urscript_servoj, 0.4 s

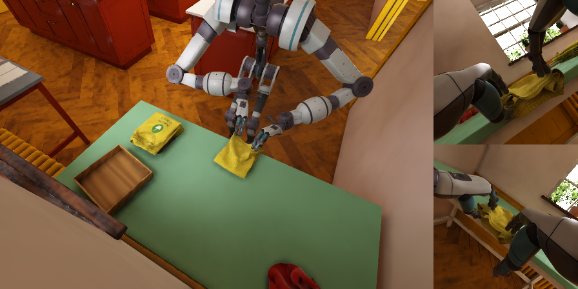R joints 65 26 -94 131 -18 -93 81, 461 115 23, 36 10 -93, 89 24 38, 101, tips 21 -3 153, 30 119 155, 6 119 155. L joints 2 59 -26 125 -77 -32 118, 544 253 28, 76 -21 -61, -59 17 -79, 40, tips 22 -26 153, 30 -86 155, 6 -88 154. Torso joints 485. Base. Camera 1233 352 974, -51 -26 -82, -48 88 2
servoj([1.1303, 0.4569, -1.6446, 2.2938, -0.3158, -1.6155, 1.4213]) # right
rq_move(38) # right
set_thumb([0.021, -0.003, 0.153]) # right
set_index([0.030, 0.119, 0.155]) # right
set_middle([0.006, 0.119, 0.155]) # right
servoj([0.0376, 1.0361, -0.4502, 2.1820, -1.3490, -0.5635, 2.0615]) # left
rq_move(168) # left
set_thumb([0.022, -0.026, 0.153]) # left
set_index([0.030, -0.086, 0.155]) # left
set_middle([0.006, -0.088, 0.154]) # left
set_torso([0.485])
set_base([0.000, 0.000, 0.0000])

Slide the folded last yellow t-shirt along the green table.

rq_move(37) # right
set_index([0.030, 0.118, 0.154]) # right
set_middle([0.006, 0.118, 0.155]) # right
servoj([0.0219, 1.0304, -0.4457, 2.1759, -1.4056, -0.5725, 2.1067]) # left
rq_move(194) # left
set_thumb([0.022, -0.033, 0.153]) # left
set_index([0.030, -0.078, 0.155]) # left
set_middle([0.006, -0.082, 0.154]) # left
set_base([0.000, 0.000, 0.0001])
